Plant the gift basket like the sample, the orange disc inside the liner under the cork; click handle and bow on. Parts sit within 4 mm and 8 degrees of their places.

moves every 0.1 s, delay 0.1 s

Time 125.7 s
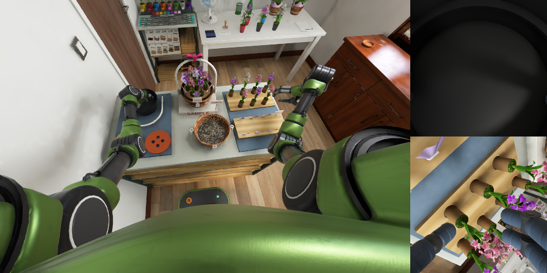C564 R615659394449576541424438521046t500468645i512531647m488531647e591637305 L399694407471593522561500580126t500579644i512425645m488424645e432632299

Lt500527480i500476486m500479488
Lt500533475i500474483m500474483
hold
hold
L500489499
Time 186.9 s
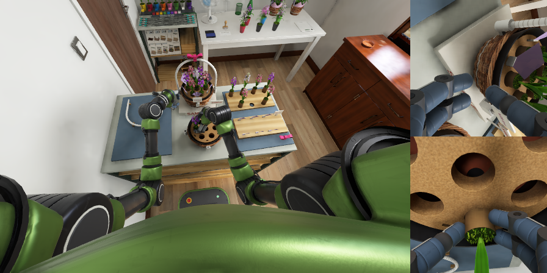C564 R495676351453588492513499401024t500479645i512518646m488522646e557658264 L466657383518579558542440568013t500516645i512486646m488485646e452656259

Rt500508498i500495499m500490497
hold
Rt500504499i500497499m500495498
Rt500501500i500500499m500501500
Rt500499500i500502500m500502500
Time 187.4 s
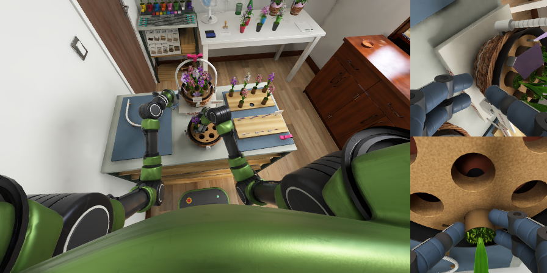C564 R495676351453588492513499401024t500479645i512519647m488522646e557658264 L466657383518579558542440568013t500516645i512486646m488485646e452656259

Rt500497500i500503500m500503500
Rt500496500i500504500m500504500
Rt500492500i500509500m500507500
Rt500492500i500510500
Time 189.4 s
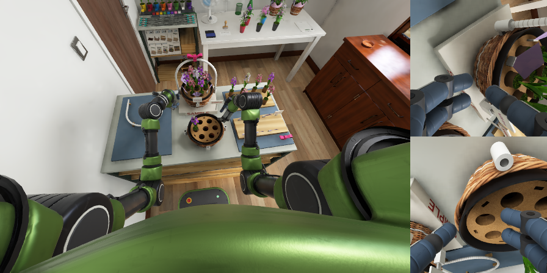C564 R537666370454589503484495401045t500468646i512531647m488531647e562656275 L466657383518579558542440568013t500516645i512486646m488485646e452656259

R570506532499517498500
R571507530500517498500
R571507528501517498500
R572508525501517498500
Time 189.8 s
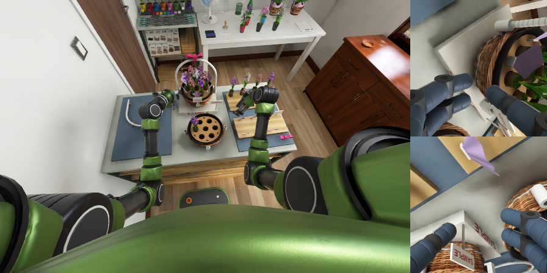C564 R561669381457589511465494406045t500468646i512531647m488531647e567654282 L466657383518579558542440568013t500516645i512486646m488485646e452656259

R573509522502518498500
R574510519502519498500
R574512516503519498500
R573512517503519498500
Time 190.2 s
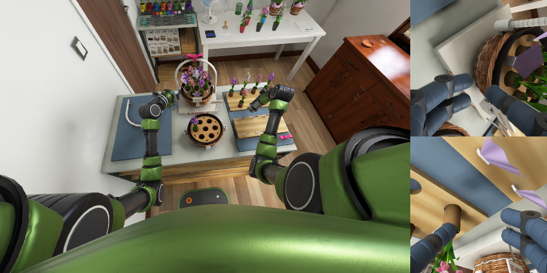C564 R586672390461590521446496416045t500468646i512531647m488531647e574651287 L466657383518579558542440568013t500516645i512486646m488485646e451656259

R572513519503518499500
R565511525503517499500
R554509530503515500500
R538507532502512500500
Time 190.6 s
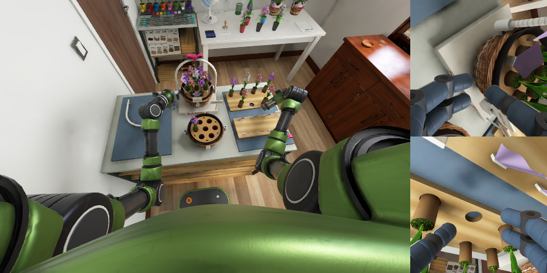C564 R610677398467589531430499429045t500468646i512531647m488531647e581647293 L466657383518579558542440568013t500516645i512486646m488485646e451656259

R523504528502508500500
R511502520
R503500510501502499500
hold
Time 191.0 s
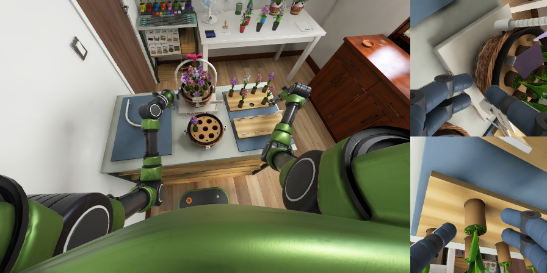C564 R618679408470588536424500435045t500468646i512531647m488531647e584643299 L466657383518579558542440568013t500516645i512486646m488485646e451656259

R499498500
hold
hold
R495503505
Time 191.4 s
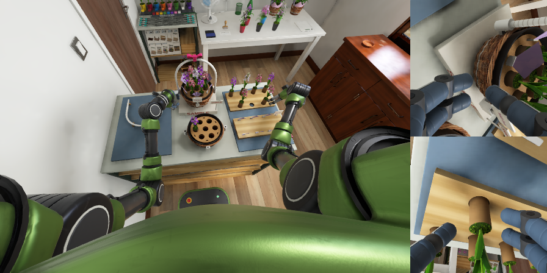C564 R618678408470588536423500436045t500468646i512531647m488531647e584643300 L466657383518579558542440568013t500516645i512486646m488485646e451656259

R491508510
R487512515
R487514516
R488514513
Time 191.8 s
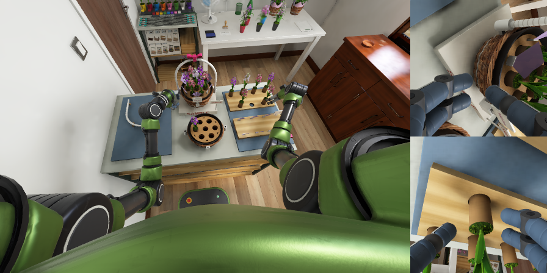C564 R616682412470588536423500436045t500468646i512531647m488531647e583641302 L466657383518579558542440568013t500516645i512486646m488485646e451656259

R492513508
R495508504
hold
hold
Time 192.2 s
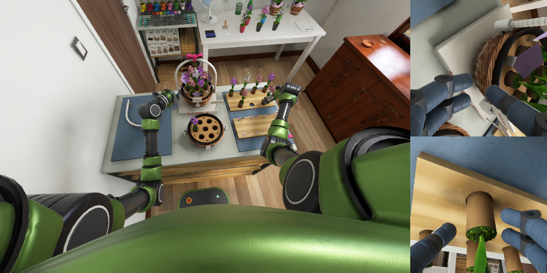C564 R613686415470589536423500436045t500468646i512531647m488531647e583641304 L466657383518579558542440568013t500516645i512486646m488485646e451656259

hold
Rt500504500i500496500m500496500
Rt500505500i500495500m500495500
Rt500505500i500495500m500495500
Rt500505500i500495500m500495500
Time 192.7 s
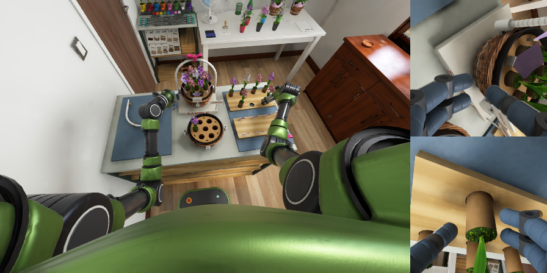C564 R613686415470588536423500436039t500472646i512527647m488528647e583641304 L466657383518579558542440568013t500516645i512486646m488485646e451656259

Rt500505500i500495500m500495500
Rt500505500i500495500m500495500
Rt500505500i500495500m500495500
Rt500505500i500495500m500495500
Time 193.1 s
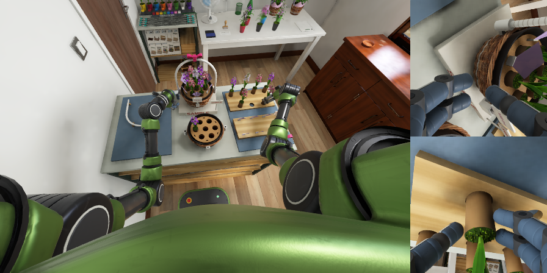C564 R613686415470588536423500436028t500477646i512522647m488523647e583641304 L466657383518579558542440568013t500516645i512486646m488485646e451656259

Rt500500499i500495500m500500499
Rt500502499i500499499m500498499
Rt500506498i500497499m500496499
Rt500510497i500496498m500493498
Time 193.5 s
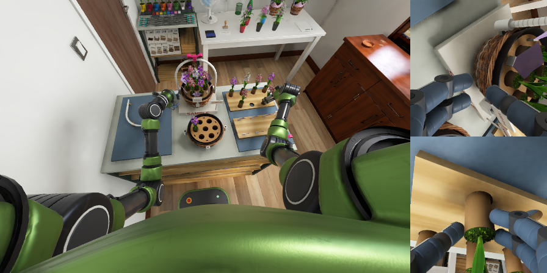C564 R613686415470588536423500436027t500477646i512520647m488522646e583641304 L466657383518579558542440568013t500516645i512486646m488485646e451656259

R500497499
R500489499i500494498
R499479499m500493498
R493469500501498501500
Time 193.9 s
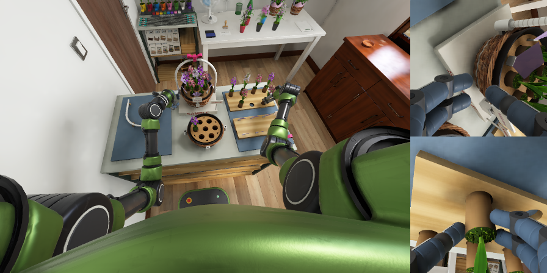C564 R613683415470588536423500436024t500479645i512520646m488522647e583641304 L466657383518579558542440568013t500516645i512486646m488485646e451656259

R485463502502495501500m500492498
R473456506503491501500
R462450508503489501500
R451446510503487501500
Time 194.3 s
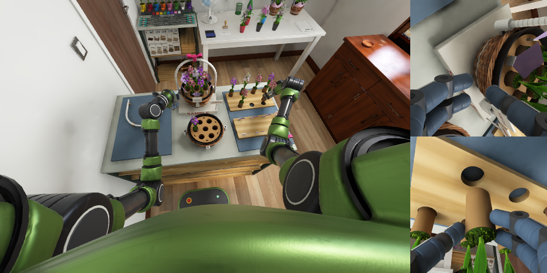C564 R607672416467587536428501431024t500479645i512520646m488522647e582640305 L466657383518579558542440568013t500516645i512486646m488485646e451656259

R444446510504487501500t500508498
R439448510504486501500
R437451508503486501500
R433456503503485501500
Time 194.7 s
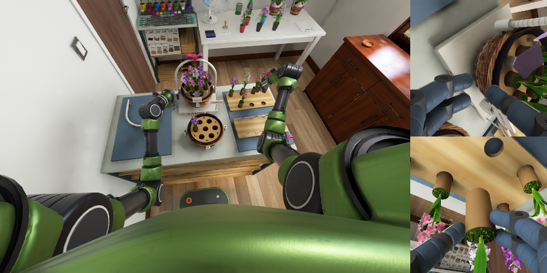C564 R588654420461586534439504421024t500479645i512520646m488522647e577638310 L466657383518579558542440568013t500516645i512486646m488485646e451656259

R431462497502485501500
R431473483501484501500
R433485468499484500500
R438497454498484500500
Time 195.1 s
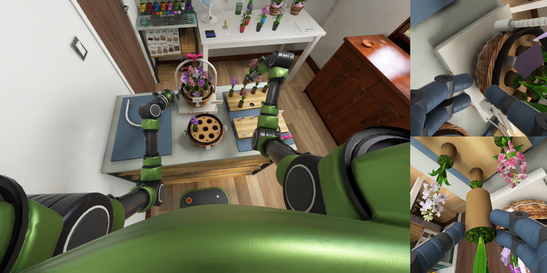C564 R565642417455585528454505411024t500479645i512520646m488522647e570638310 L466657383518579558542440568013t500516645i512486646m488485646e452656258

R443505446497484499500
R447510441496485499500
R450513439495485499500
R452515438495486499500
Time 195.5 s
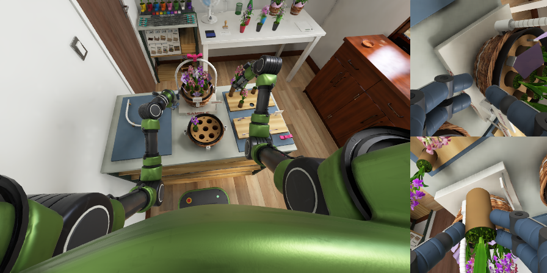C564 R546644399452586517471503404024t500479645i512520646m488522647e563646300 L466657383518579558542440568013t500516645i512486646m488485646e452656259

R454517437495486499500
R454517436496486499500
R455517435496486499500
R455517435497486499500
